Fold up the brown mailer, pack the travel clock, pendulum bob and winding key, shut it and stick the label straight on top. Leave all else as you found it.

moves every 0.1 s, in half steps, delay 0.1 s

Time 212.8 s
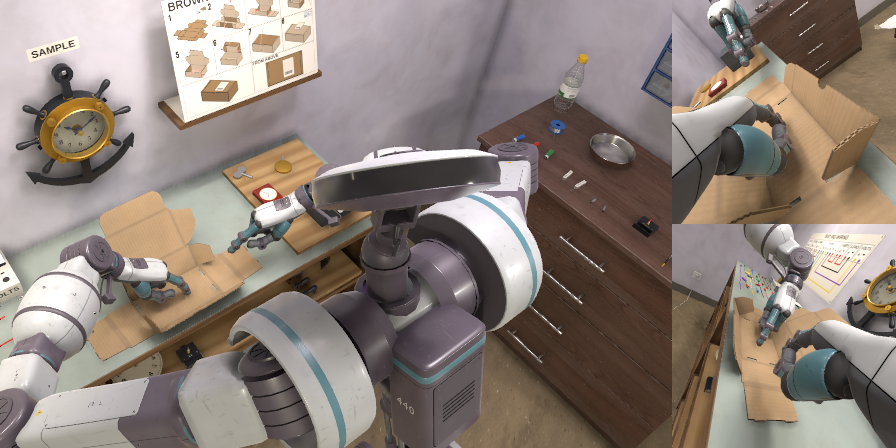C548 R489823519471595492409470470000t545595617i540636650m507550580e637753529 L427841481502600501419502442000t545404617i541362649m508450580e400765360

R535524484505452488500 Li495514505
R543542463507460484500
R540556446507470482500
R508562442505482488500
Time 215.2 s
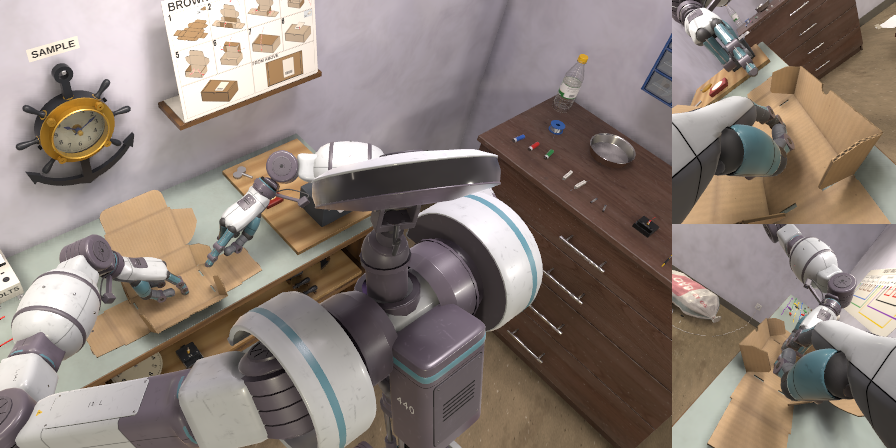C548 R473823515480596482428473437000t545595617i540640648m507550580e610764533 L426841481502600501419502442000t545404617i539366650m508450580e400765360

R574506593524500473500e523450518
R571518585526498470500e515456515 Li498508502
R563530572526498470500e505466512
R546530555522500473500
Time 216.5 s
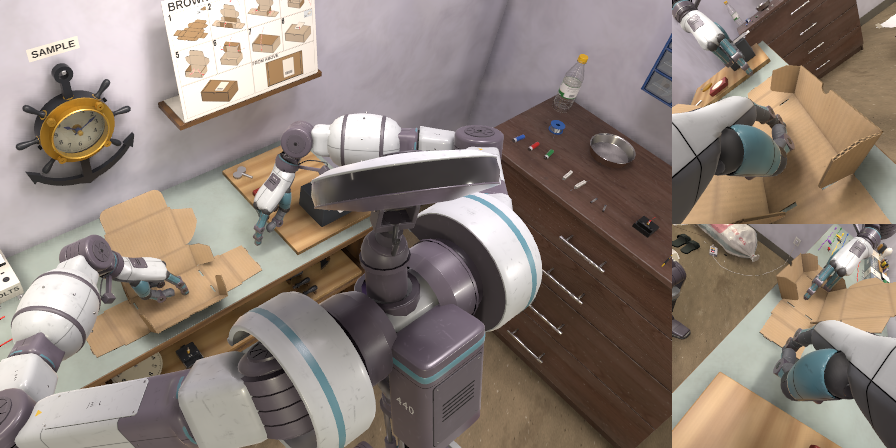C548 R498828544512599510426516435000t545595617i540636649m507550580e615749538 L426841481502600501419502441000t545404617i540365650m508450580e400765360

L502540496
L502540496i498506502
L502540496
hold
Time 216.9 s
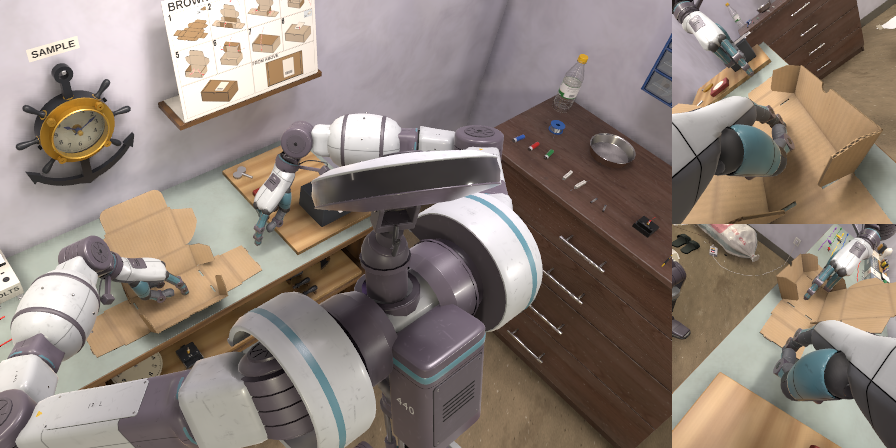C548 R498828544512599510426516435000t545595617i540636649m507550580e615749538 L426841481503600501419503441000t545404617i540364650m508450580e400765360

hold
R498474504
R496448502500502500500 L504540498
R484442497497510508500 L504542496i497506502
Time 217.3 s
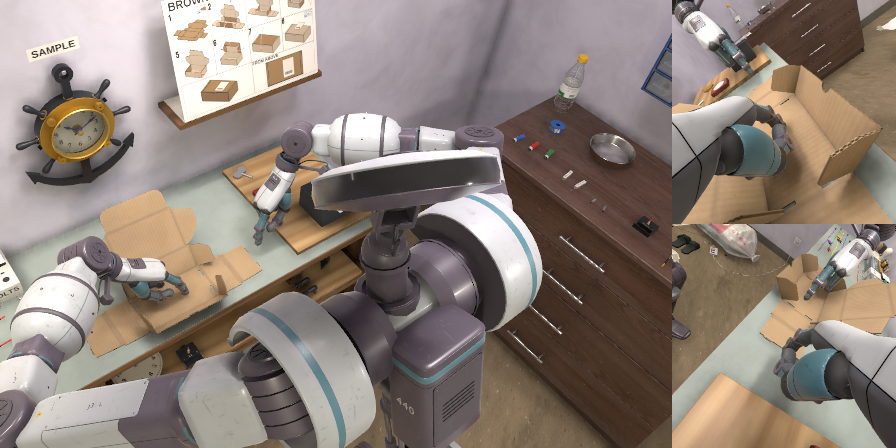C548 R498826544512599510426516435000t545595617i540636649m507550580e616749538 L426841481504600501419504441000t545404617i541364650m508450580e400766360

R471462488491520513500
R453492479485532521500e518510493
R440516472482540527500 L504542498i497507503
R436536474484546529500
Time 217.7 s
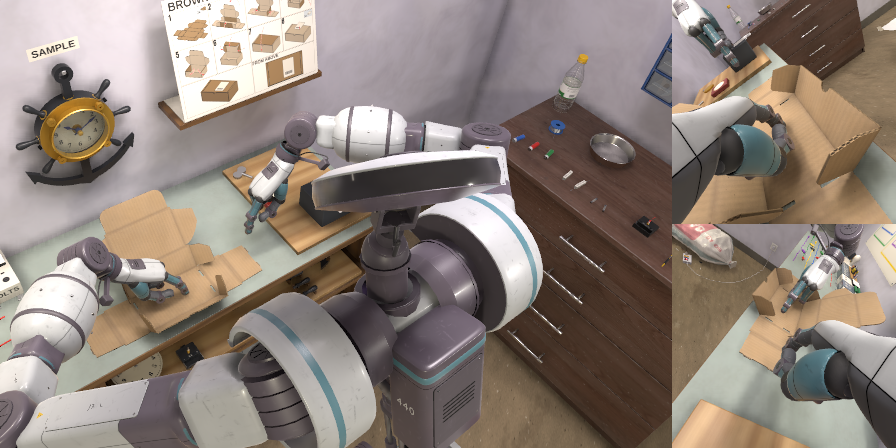C548 R492817540504600503416505445000t545595617i540636649m507550580e619747538 L426841481504600502419504441000t545404617i540364649m508450580e400766360

R433546482486548527500
R436562504493548520500
R438576522497546510500 L506542498
R439578508500534504500
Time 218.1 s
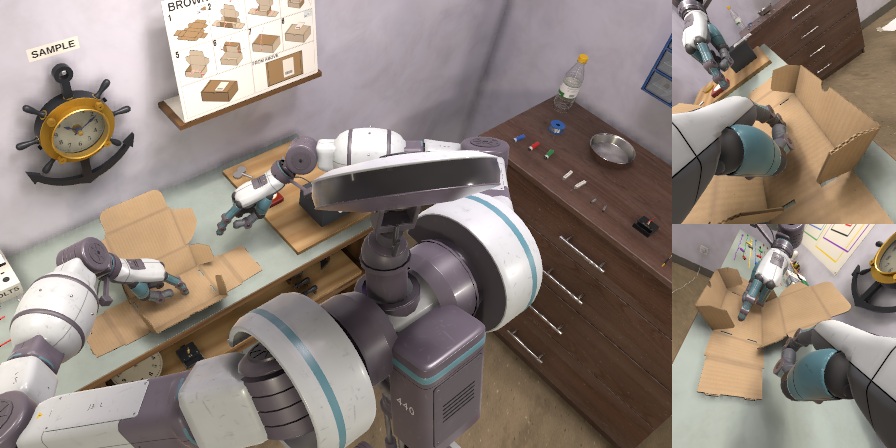C548 R478825536487599496404486477000t545595617i540636649m507550580e619756535 L426841481504600502419505442000t545404617i541363649m508450580e400766360

R445570482502520502500e456540491
R466548462
R491520457502502504500 Li496508503
R511502459501500512500
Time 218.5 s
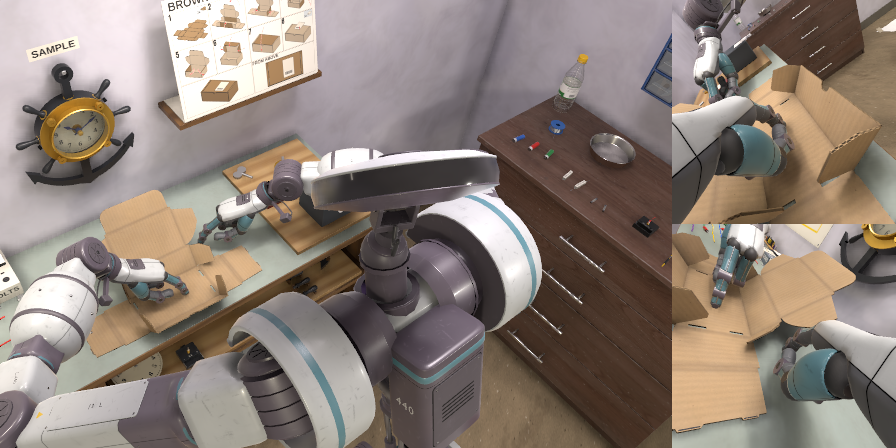C548 R467838534485599498401485494000t545595617i540636649m507550580e611764533 L426841481505600502419505442000t545404617i541363649m508450580e400766360

R521494461499500518500
R515492457499500520500
R501494450497500518500i500499501
R488500445497500516500 Li496507503
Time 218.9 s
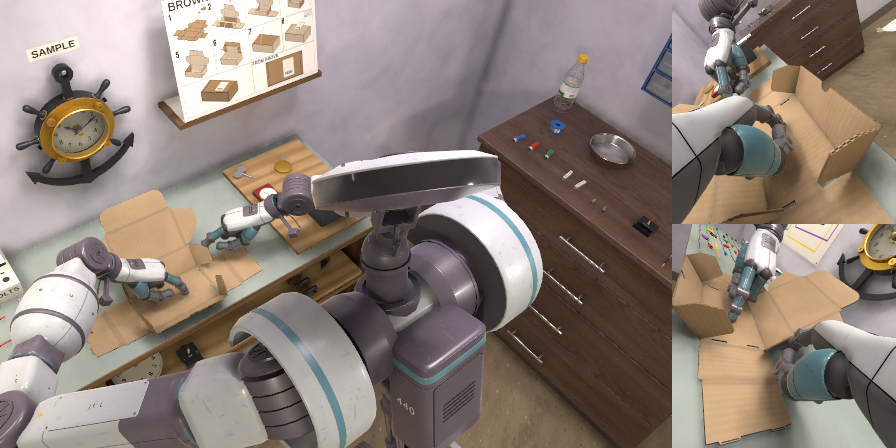C548 R470837524474597499404474494000t545595617i540636649m507550580e619767529 L426841481504600502419505442000t545404617i540364650m508450580e400766360

R475504446499498512500
R461514459500498506500i501502500
R449522477i501503499
R454522495
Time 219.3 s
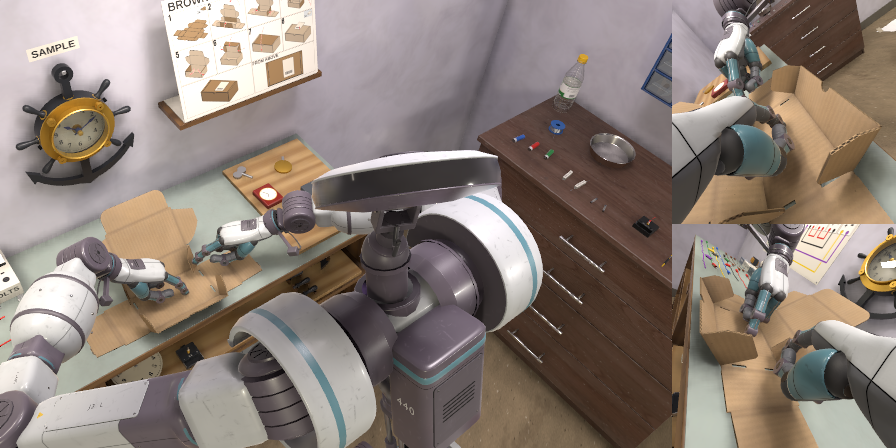C548 R465837513466594498406466494000t545595617i540634650m507550580e619774525 L426841481504600502419505442000t545404617i540364650m508450580e400766360

R470512502i501502499 L504544498
R494484498
R519456489
R539436489500494498500
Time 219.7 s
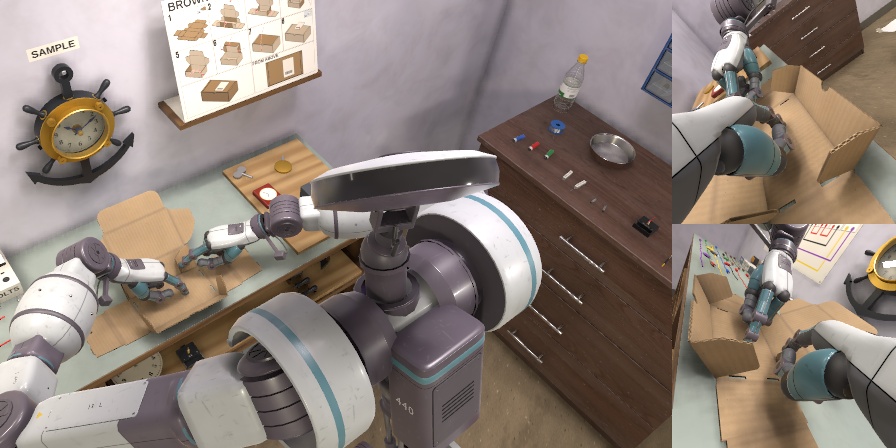C548 R459838511466594497406466494000t545595617i541637650m507550580e614778524 L426841481505600502419505442000t545404617i541364650m508450580e400766360

R547432491500484494500i500499500 Li495508503
R545454513503474490500
R542480537503468488500
R539494553503466486500e504446524
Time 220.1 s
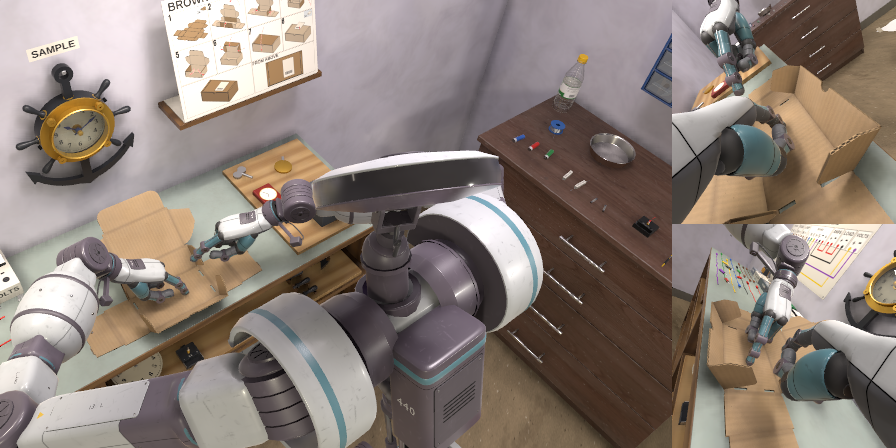C548 R468824509470595496406469483000t545595617i541636650m507550580e620766530 L426841481504600502419505442000t545404617i540364650m508450580e400766360

R540494559503460484500e497472512 Li496508503
R544494561503452482500
R552494570505452478500
R557504574510456475500i499500500
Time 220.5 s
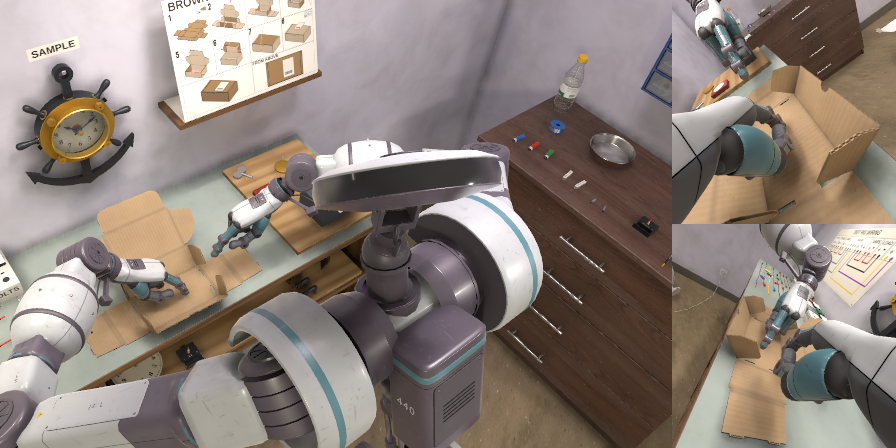C548 R478822519481598493412480456000t545595617i541636650m507550580e621757533 L426841481505600502419505442000t545404617i540364650m508450580e401766360

R563518576516472469500
R565530572520488465500e491466515
R556532560520498469500e495468514
R541526545516500477500
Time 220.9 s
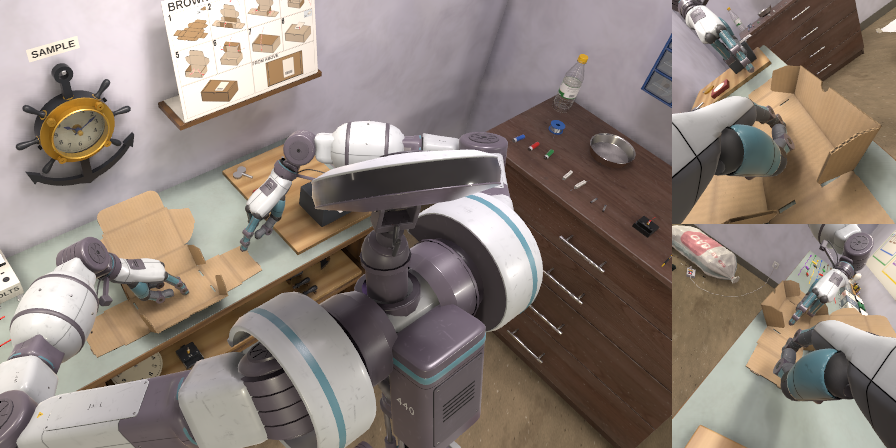C548 R493825534502600502422502437000t545595617i540636650m507550580e618751536 L426841481505600502419505442000t545404617i540364650m508450580e401766360

R522518528511500487500 Li496508502
hold
hold
R498504506 Li496508503
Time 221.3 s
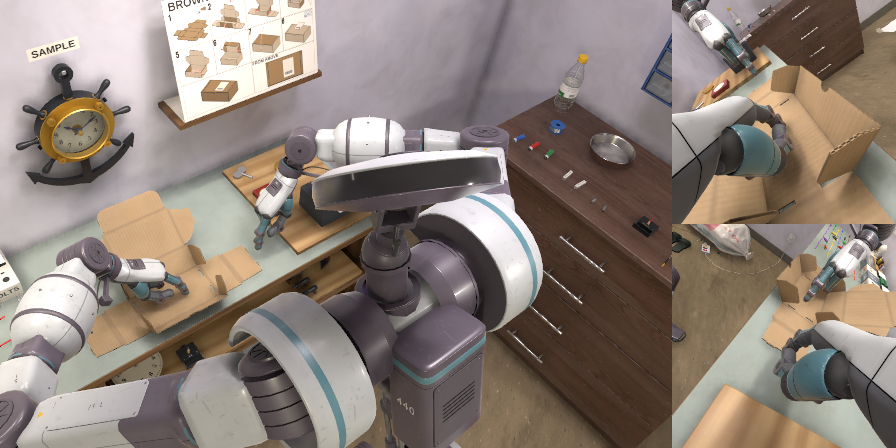C548 R499828540512599510423516438000t545595617i540636650m507550580e618749537 L426841481505600502419505442000t545404617i540364649m508450580e401766360

Li496509503
Li496509504
Li496510504
hold
Li496509503
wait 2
R494520502
R492536499
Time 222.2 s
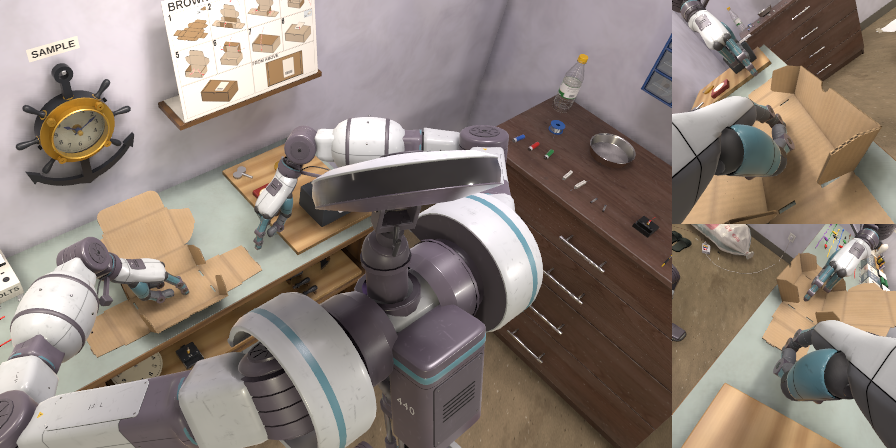C548 R499828540512599510423516438000t545595617i540636650m507550580e618749537 L426841481505600502419505442000t545404617i540364649m508450580e401766360

R492544497 Li496508504
R492536501
R496522502 L504544496
Li496508503
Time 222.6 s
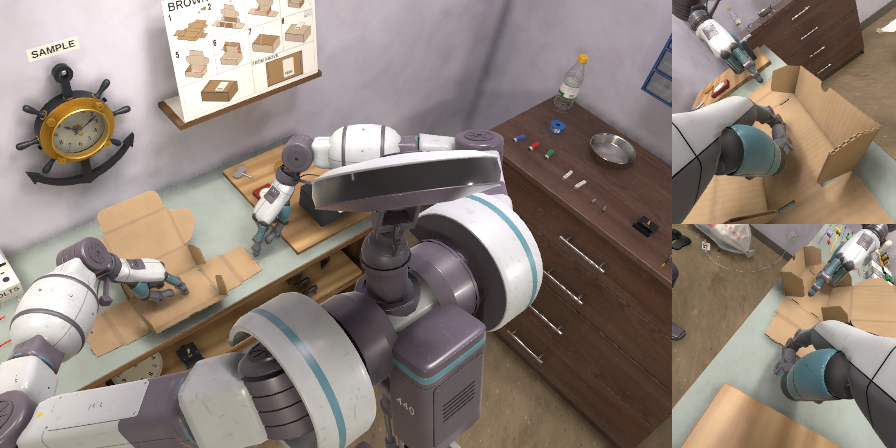C548 R498835539512599510423516438000t545595617i540636650m507550580e616752537 L426841481505600502419505442000t545404617i540364650m508450580e401766360

R498504504 Li496509503
hold
hold
R498506504 Li497507502
R498508504
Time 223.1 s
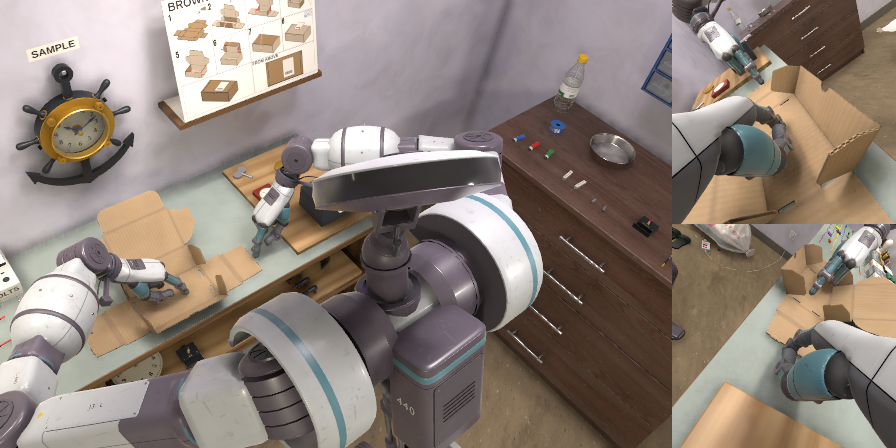C548 R498836539512599510423516438000t545595617i540636650m507550580e616752537 L426841481505600502419505442000t545404617i540364650m508450580e401766360

R498508504 L504544498i497508503
R496508502 Li497509503
R492508499
R490508495
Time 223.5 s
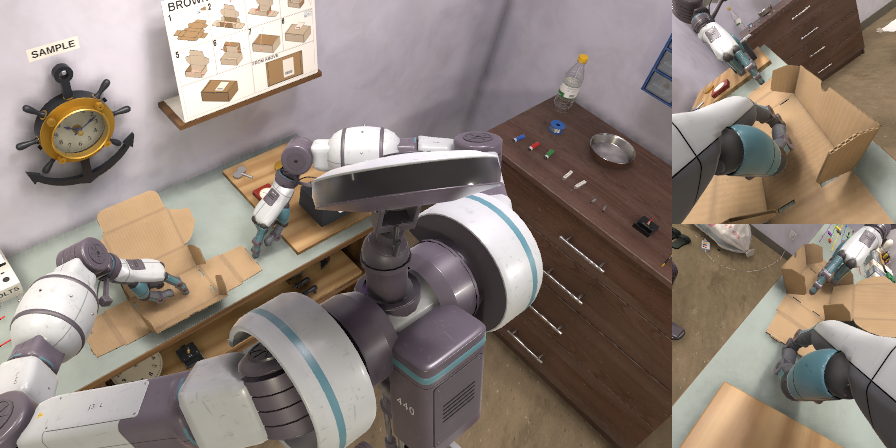C548 R498836539512599510423516438000t545595617i540635650m507550580e616753536 L426842481505600502419505442000t545404617i540363649m508450580e401766360

R486508493i501502500
R484508493500500498500
R484510493
R484510493i501506498
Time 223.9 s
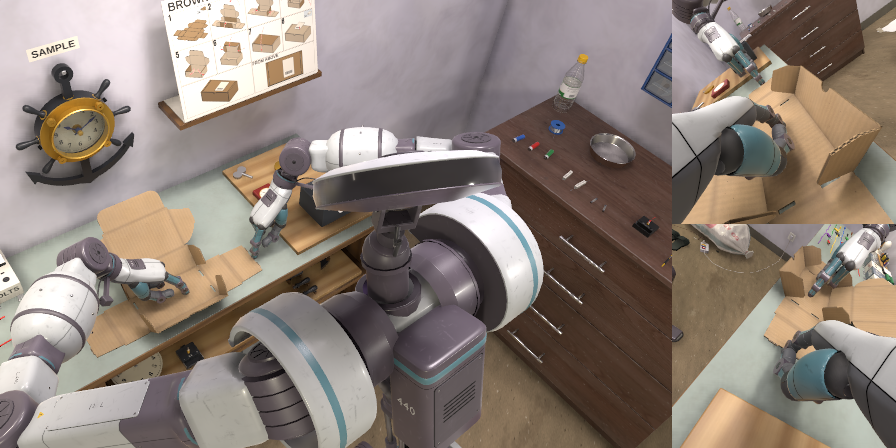C548 R496836537512599509423515438000t545595617i540630652m507550580e615753537 L426841481505600502419505442000t545404617i540364649m508450580e401766360

Ri501511496
Ri501514495
Ri501516494
Ri501518493 Li497508504
R496504504500500498500i501519493
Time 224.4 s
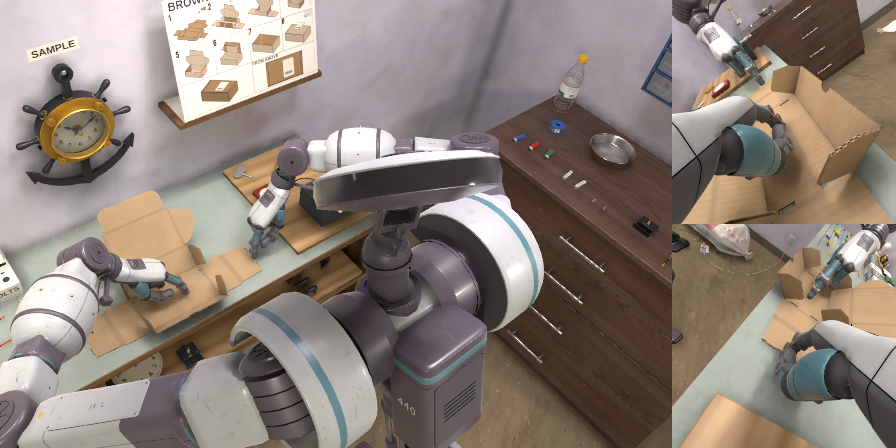C548 R495836536512599509423514438000t545595617i540626653m507550580e614754537 L426841481505600502419505442000t545404617i540364649m508450580e401766360

R492496499502500494500i501519493
R486488493509502491500i501517494 Li497507503
R483478491511502489500i501517493 Li497506502
R483472491509500489500i501521491
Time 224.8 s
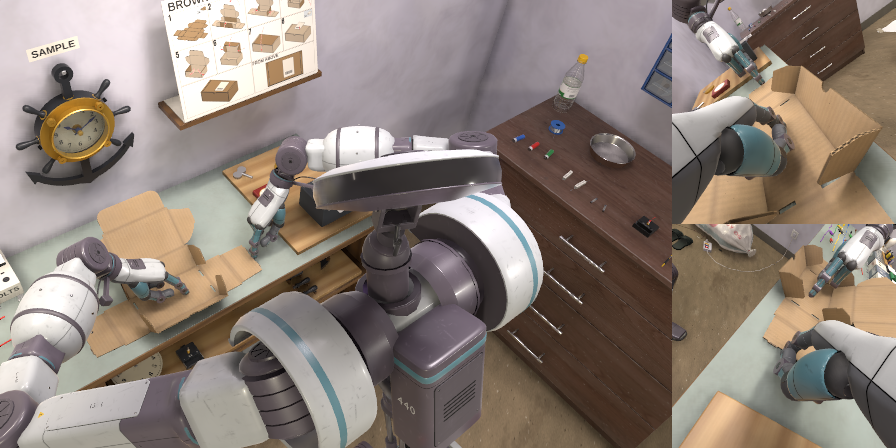C548 R495835537515598511424519438000t545595617i540628652m507550580e612753537 L426841481505600502419505442000t545404617i540364650m508450580e401766360

R483472491509500489500i501522490
R483474491509500489500i501521491 Li497507502
R479474489509502489500i501521491
R477472486509502489500i501522491
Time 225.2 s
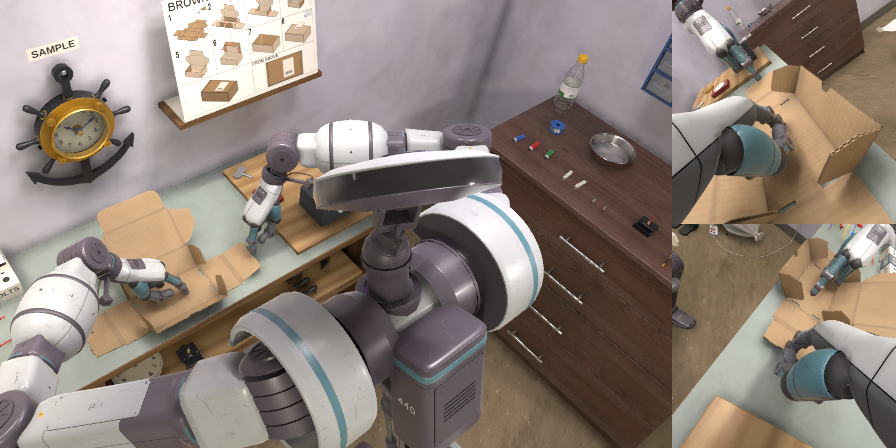C548 R494828536523595519426530440000t545595617i539630651m507550580e608749539 L426841481504600502419505442000t545404617i540364650m508450580e401766360

R473474484i501522490
R471478484502500496500i501523489
R471484484 Li497508503
R471488482500502498500i502524488e474492504
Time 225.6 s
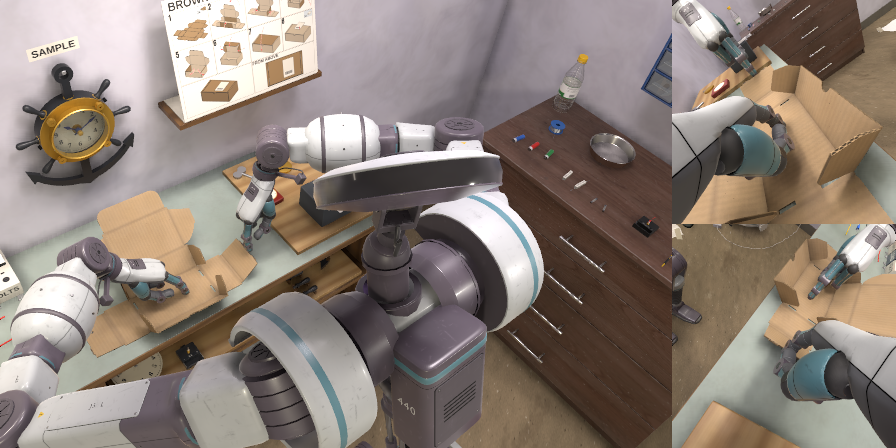C548 R491821534529593523428537441000t545595617i539632651m507550580e602747541 L426841481504600502419505442000t545404617i540364649m508450580e401766360

R471498480
R471496484 Li497508503
R473498484i500502499
R475502486i500500501
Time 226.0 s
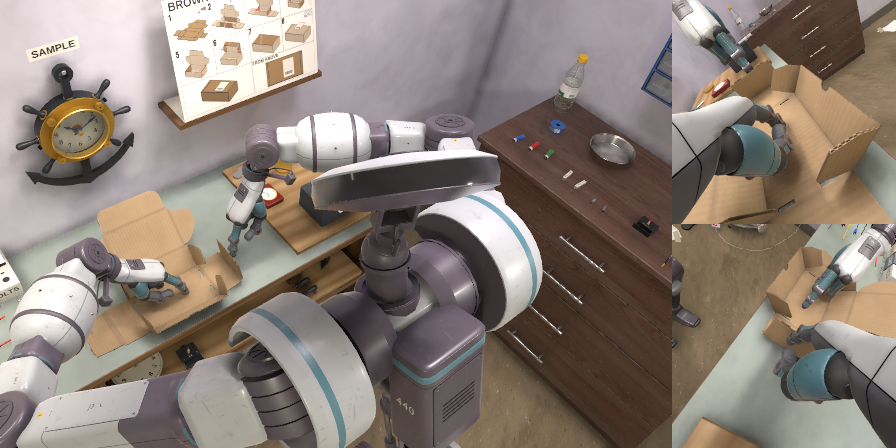C548 R486818529530593523428537442000t545595617i542654640m507550580e597746541 L426842481505600502419505442000t545404617i541362649m508450580e401766360

R484504493i500498502 Li496510504
Ri499495503
R496504502500500500500i500497501
R498506504i500497501
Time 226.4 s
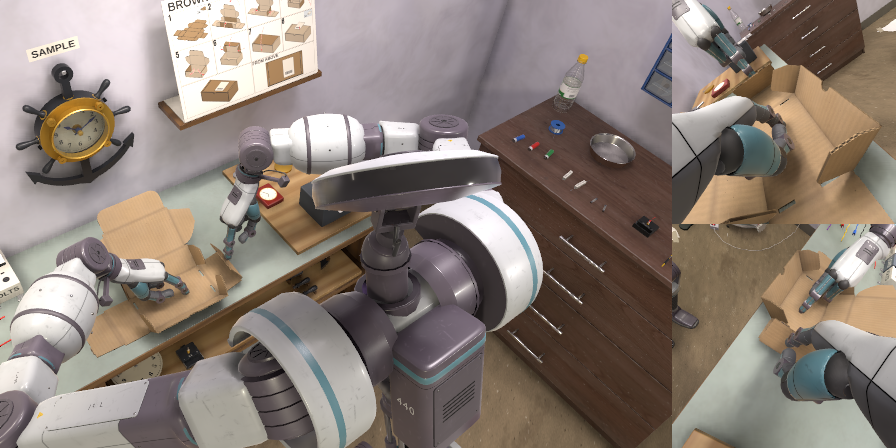C548 R483818527530593523428538442000t545595617i541649644m507550580e594747541 L426842481505600502419505442000t545404617i540363649m508450580e401766360

R500506506i500498500 Li496510503
R517502519493500508500i500496502
R536498534487500515500i499495503
R536496532480502525500i499495503 Li496511504
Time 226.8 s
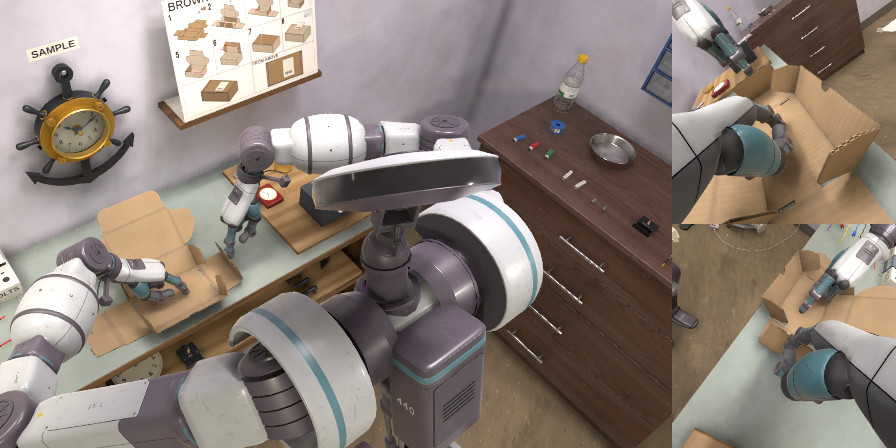C548 R484818528528593522427536441000t545595617i541643646m507550580e596747541 L426842481505600502419505442000t545404617i540363649m508450580e401766360

R515492513476504530500
R475508480474504530500i500498501e537524488 L504544496
R437530452476504527500i500497501e495540488
R433566450485504517500e473552486
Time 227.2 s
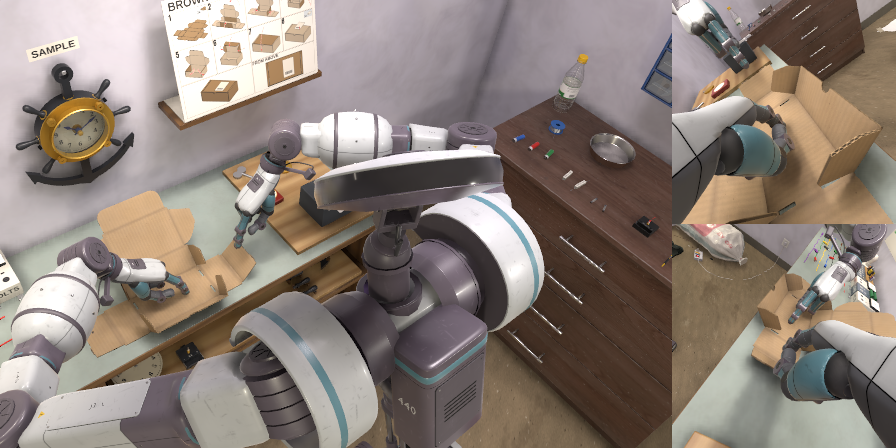C548 R486816529508599507421511439000t545595617i540638649m507550580e610749539 L426841481504600502419505442000t545404617i540365650m508450580e401766360

R454586469493502510500e473550484
R477588486
R488572493
R494556498
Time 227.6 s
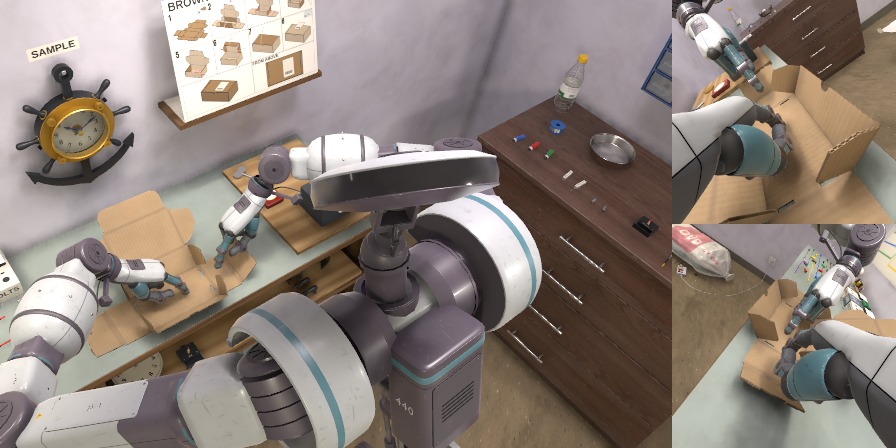C548 R476831520500600500420500440000t545595617i540636650m507550580e605759536 L426842481505600502419505442000t545404617i540363649m508450580e401766360

R498546502 Li497511504
R498530504
hold
hold
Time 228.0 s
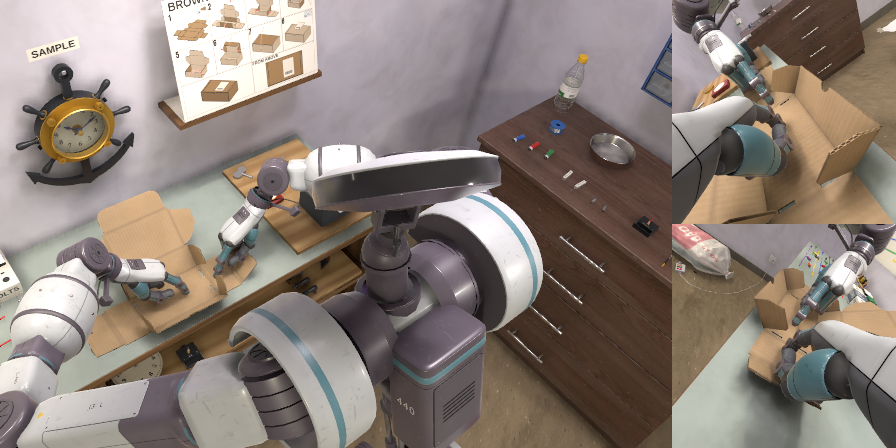C548 R475839520499600499420499440000t545595617i541636650m507550580e604763534 L426841481505600502419505442000t545404617i540363649m508450580e401766360

Li497511504
Li497511504
R498516502
R498518502
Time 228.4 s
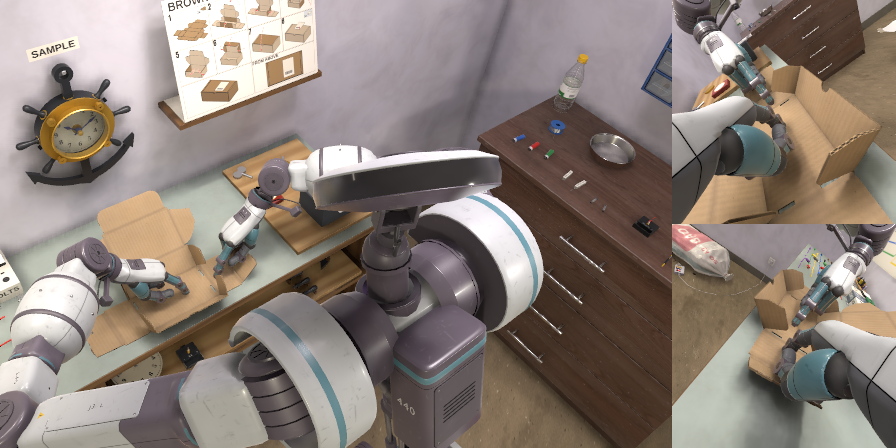C548 R475839520498600499420498440000t545595617i540636650m507550580e604764534 L426841481505600502419505442000t545404617i540364650m508450580e401766360

R498520502
R498520502
R498520502i499500500
hold
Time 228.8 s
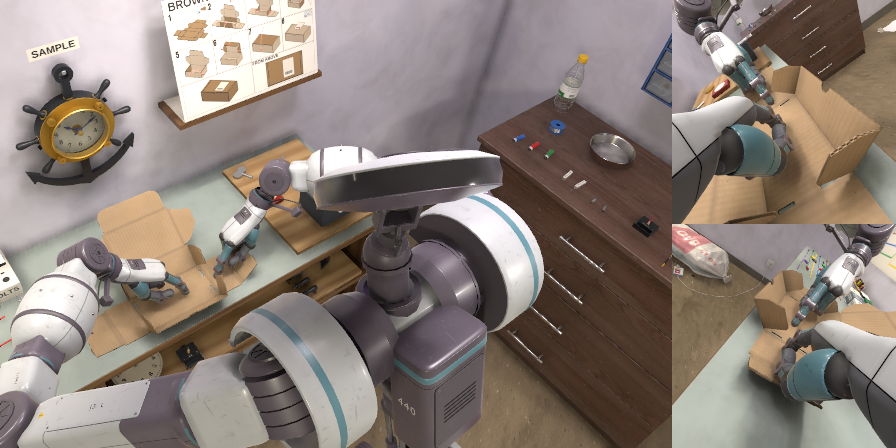C548 R475840520497600498420496440000t545595617i540636650m507550580e604764534 L426841481505600502419505441000t545404617i540364650m508450580e401766360

hold
L502534498
R498522502 L502520498
Ri499499500 L502508498
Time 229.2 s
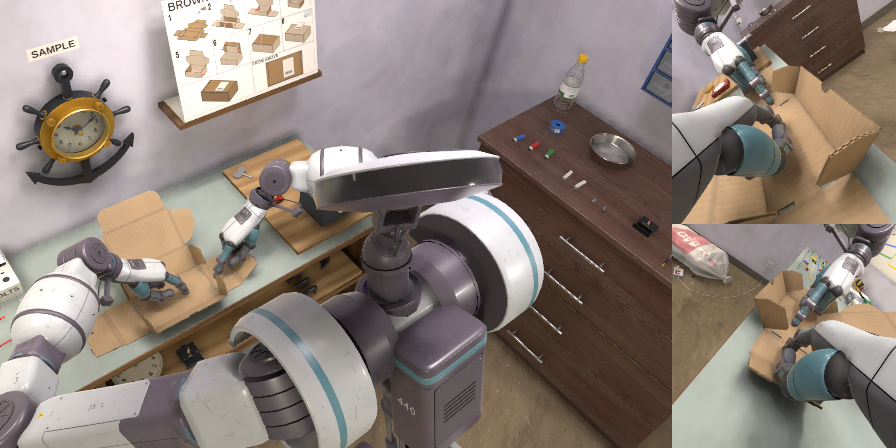C548 R475840520497600497420496440000t545595617i540637649m507550580e604764534 L426841481504600502419504441000t545404617i539365650m508450580e401766360

L500494498
L496468498i499508502
L492442497493498510500i500508502e484460501
R498520498i497497502 L483438491496488498500i502496499
